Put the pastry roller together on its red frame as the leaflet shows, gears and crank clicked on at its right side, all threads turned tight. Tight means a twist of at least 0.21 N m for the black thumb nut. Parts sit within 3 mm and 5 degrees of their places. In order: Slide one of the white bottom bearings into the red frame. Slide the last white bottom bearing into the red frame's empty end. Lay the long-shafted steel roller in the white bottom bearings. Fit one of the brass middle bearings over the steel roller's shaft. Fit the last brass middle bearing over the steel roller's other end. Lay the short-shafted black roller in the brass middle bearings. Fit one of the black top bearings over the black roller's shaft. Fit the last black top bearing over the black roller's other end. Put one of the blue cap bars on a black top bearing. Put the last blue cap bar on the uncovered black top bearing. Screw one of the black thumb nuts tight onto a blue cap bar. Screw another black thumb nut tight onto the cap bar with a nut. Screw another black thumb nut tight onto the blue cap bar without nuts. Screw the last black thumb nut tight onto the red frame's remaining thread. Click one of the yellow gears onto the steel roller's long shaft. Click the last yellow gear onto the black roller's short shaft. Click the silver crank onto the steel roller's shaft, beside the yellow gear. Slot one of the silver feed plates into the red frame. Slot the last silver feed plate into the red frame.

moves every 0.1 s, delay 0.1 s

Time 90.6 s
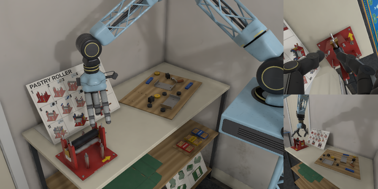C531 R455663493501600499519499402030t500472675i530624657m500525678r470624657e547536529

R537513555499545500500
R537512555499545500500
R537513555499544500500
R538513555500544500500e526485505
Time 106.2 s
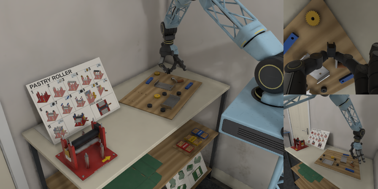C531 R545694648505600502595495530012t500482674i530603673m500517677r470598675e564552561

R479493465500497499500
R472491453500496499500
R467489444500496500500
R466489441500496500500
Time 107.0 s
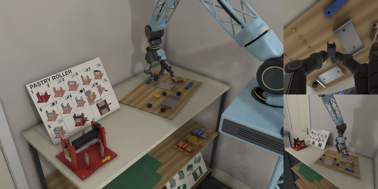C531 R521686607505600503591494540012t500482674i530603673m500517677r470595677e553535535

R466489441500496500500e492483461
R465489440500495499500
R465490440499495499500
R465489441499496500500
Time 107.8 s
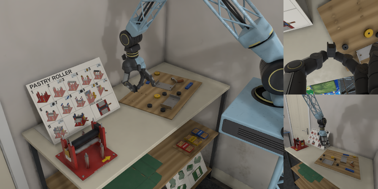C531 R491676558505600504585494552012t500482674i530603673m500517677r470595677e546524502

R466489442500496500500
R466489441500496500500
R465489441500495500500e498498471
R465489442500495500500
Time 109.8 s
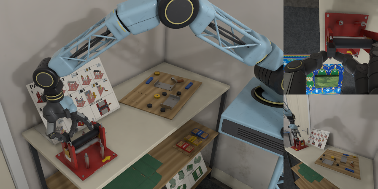C531 R428670454504600506568493573012t500482674i530603673m500517677r470595677e527545449

hold
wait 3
R500500501
hold
hold
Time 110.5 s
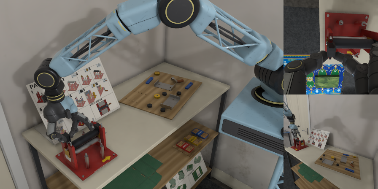C531 R429670455504600505569494573012t500482674i530603673m500517677r470595677e527545449

hold
R501502500500499500500
R501504499501498500500
R501506499
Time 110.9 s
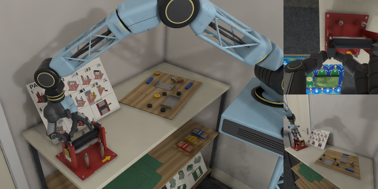C531 R429670455504600505568493573012t500482674i530603673m500517677r470595677e527545449

R500507499
R500508500
R500507501
R501505500
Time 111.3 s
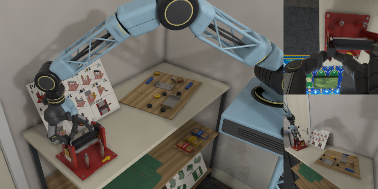C531 R429673454504600506567493574012t500482674i530603673m500517677r470595677e526546448

hold
hold
hold
R500509501
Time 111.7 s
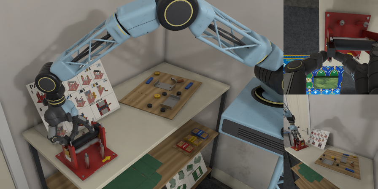C531 R429674454504600506567493574012t500482674i530603673m500517677r470595677e526547448

R500516501t500525488i500504498m500460477
R500518500t500509497i500501499m500485495
R500512500t500499500i500499500m500499500
R501506500i500499501m500500499
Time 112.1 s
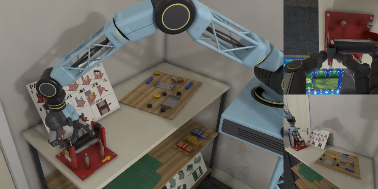C531 R429679454504600506567493574014t500481675i530604673m500518678r470595677e525549448

Rt500500499i500496502m500500499
Rt500500499i500497502m500500499
Rt500498500i500501500m500503500r500504498
R500499500t500493500i500510494m500506500r500512493
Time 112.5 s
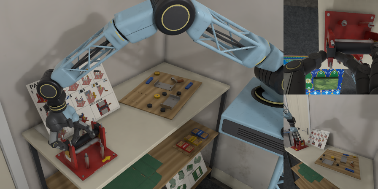C531 R429680454504600506567493574018t500479675i530601674m500520677r470595677e524550448

R500489500t500492501i500512492m500507501r500517491
R500477500t500494501i500515489m500504501r500516490
R500473500t500498500i500510492m500502500r500516489
R500477501r500513490
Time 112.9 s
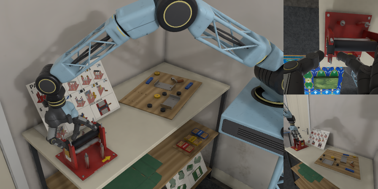C531 R429674454504600506567493574031t500472676i530613666m500526678r470612667e526548448

R500488501t500500501i500505496r500510492
Ri500506495
Ri500505496
Ri500505496
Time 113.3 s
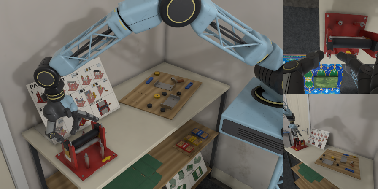C531 R429669455504600506567493574031t500472676i530616665m500526678r470624658e528545448

Ri500505496
Rt500500499i500505496
Rt500497501m500503502
Rt500481505i500502498m500518505
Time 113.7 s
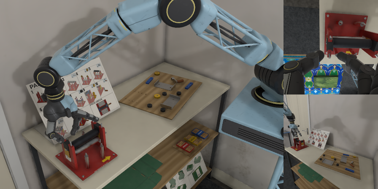C531 R429669454504600506567493574031t500472676i530621661m500526678r470624657e528545448

Rt500458506i500503497m500541505
Rt500444500i500504497m500554500
Rt500456496m500546495
hold
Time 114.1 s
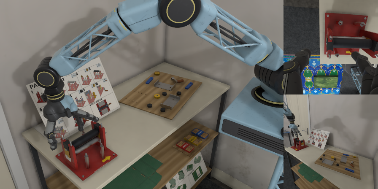C531 R429669454504600506567493574122t500428682i530622659m500573683r470624657e527545448

Rt500485495
hold
hold
R505493506500501500500t500501499m500497500
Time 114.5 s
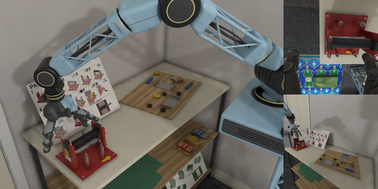C531 R429669454504600506567493574152t500409677i530625657m500590678r470624657e527545448

R512485513499503500500t500506500m500493500
R521477524499506500500t500509500m500491500
R529476533500508500500t500510499m500490499
R534481540500509500500t500509499m500490499e524466519
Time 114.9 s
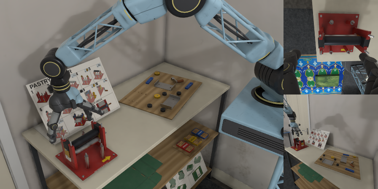C531 R435662461504600505572494570142t500416677i530625657m500581679r470624657e532538451

R537490544500510500500t500508499m500490499
R539499546499511499500t500507500m500490500
R539506545500511499500t500507500m500490500
R538508544500511500500t500507500m500489500
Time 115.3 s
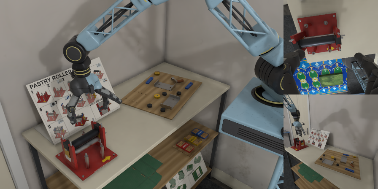C531 R451658480504600504581495558120t500425676i530625657m500568678r470624657e541526458

R539509545500511500500t500507500m500489500
R539508546500511500500t500508499m500489500
R539509545500510499500t500508499m500489500
R539509544500510499500t500509500m500488498
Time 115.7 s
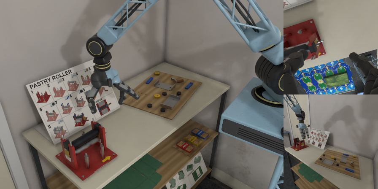C531 R467662498504600503589496544098t500434676i530625657m500555678r470624657e547519465

R538509545500511500500t500509500m500488493
R538508544500511500500t500509500m500488488
R538508545500510500500t500509500m500490485
R538509545500510500500t500509500m500490489
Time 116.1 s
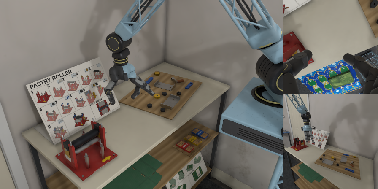C531 R484665517504600502595496530072t500443676i530625657m500539668r470624657e551515474

R539509545500511500500t500510495m500491494
R539509545500511500500t500511490m500491498
R538509545500511500500t500511486m500495500
R538509545500511500500t500510486m500496500
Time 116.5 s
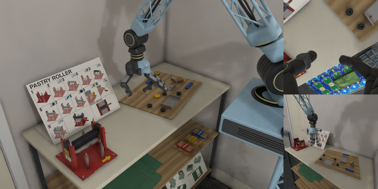C531 R500669536503600501599497515048t500457670i530625657m500528660r470624657e554513483

R538509544501510500500t500510491
R539509544501510500500t500508496e509499527
R539508545500511500500t500507499
R539508546500511500500t500502502
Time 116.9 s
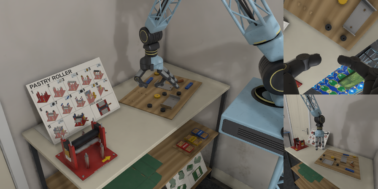C531 R517672554503600500600497500034t500468657i530625657m500525660r470624657e557513494

R538509545500511500500t500504501
R538509544500511500500t500503500
R538509545501511501500
R538509545501510501500
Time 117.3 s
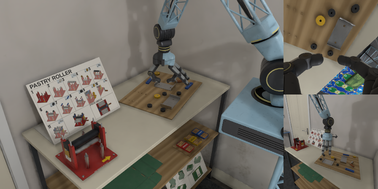C531 R533675573502600499599497483030t500472658i530625657m500525660r470624657e560515507

R538509544500510500500
R538510544500511500500
R538512544501511500500
R538514544501510500500
